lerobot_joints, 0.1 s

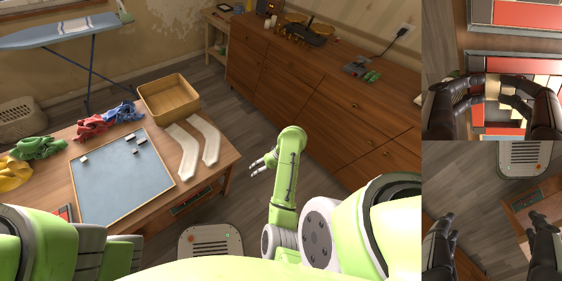R joints 17 -39 64 89 65 -154 -42, 359 -284 71, 0 0 -100, 0 100 0, 126, tips 18 -74 147, 18 74 147, -18 74 147, -18 -74 147. L joints 89 0 45 61 130 135 -109, 88 646 31, 1 0 -100, 87 50 1, 20, tips 18 20 130, 18 -17 130, -18 -18 130, -18 19 130. Torso joints 687. Base. Camera 101 -4 741, 55 -4 -84, -8 -100 0
{"right_j1.pos": 17.5, "right_j2.pos": -38.7, "right_j3.pos": 64.4, "right_j4.pos": 89.3, "right_j5.pos": 65.1, "right_j6.pos": -153.8, "right_j7.pos": -42.4, "right_grip.pos": 100, "right_thumb_x.pos": 18.4, "right_thumb_y.pos": -73.8, "right_thumb_z.pos": 146.7, "right_index_x.pos": 18.4, "right_index_y.pos": 73.6, "right_index_z.pos": 146.7, "right_middle_x.pos": -18.4, "right_middle_y.pos": 73.7, "right_middle_z.pos": 146.7, "right_ring_x.pos": -18.4, "right_ring_y.pos": -73.7, "right_ring_z.pos": 146.7, "left_j1.pos": 89.2, "left_j2.pos": -0.3, "left_j3.pos": 45.5, "left_j4.pos": 61.0, "left_j5.pos": 130.3, "left_j6.pos": 134.6, "left_j7.pos": -109.3, "left_grip.pos": 16, "left_thumb_x.pos": 18.4, "left_thumb_y.pos": 19.5, "left_thumb_z.pos": 130.1, "left_index_x.pos": 18.4, "left_index_y.pos": -16.9, "left_index_z.pos": 130.2, "left_middle_x.pos": -18.4, "left_middle_y.pos": -17.6, "left_middle_z.pos": 130.2, "left_ring_x.pos": -18.4, "left_ring_y.pos": 18.7, "left_ring_z.pos": 130.4, "t1.pos": 687.5, "forward.pos": 0.0, "left.pos": 0.0, "turn_left.pos": 0.0}

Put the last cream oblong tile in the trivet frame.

{"right_j1.pos": 17.5, "right_j2.pos": -38.7, "right_j3.pos": 64.4, "right_j4.pos": 89.3, "right_j5.pos": 65.1, "right_j6.pos": -153.8, "right_j7.pos": -42.4, "right_grip.pos": 100, "right_thumb_x.pos": 18.4, "right_thumb_y.pos": -73.8, "right_thumb_z.pos": 146.7, "right_index_x.pos": 18.4, "right_index_y.pos": 73.6, "right_index_z.pos": 146.7, "right_middle_x.pos": -18.4, "right_middle_y.pos": 73.6, "right_middle_z.pos": 146.7, "right_ring_x.pos": -18.4, "right_ring_y.pos": -73.6, "right_ring_z.pos": 146.7, "left_j1.pos": 89.2, "left_j2.pos": -0.2, "left_j3.pos": 45.3, "left_j4.pos": 60.9, "left_j5.pos": 130.5, "left_j6.pos": 134.3, "left_j7.pos": -109.2, "left_grip.pos": 18, "left_thumb_x.pos": 18.4, "left_thumb_y.pos": 21.1, "left_thumb_z.pos": 130.1, "left_index_x.pos": 18.4, "left_index_y.pos": -17.8, "left_index_z.pos": 130.1, "left_middle_x.pos": -18.4, "left_middle_y.pos": -18.5, "left_middle_z.pos": 129.9, "left_ring_x.pos": -18.4, "left_ring_y.pos": 20.3, "left_ring_z.pos": 130.4, "t1.pos": 687.5, "forward.pos": -0.1, "left.pos": 0.0, "turn_left.pos": 0.0}
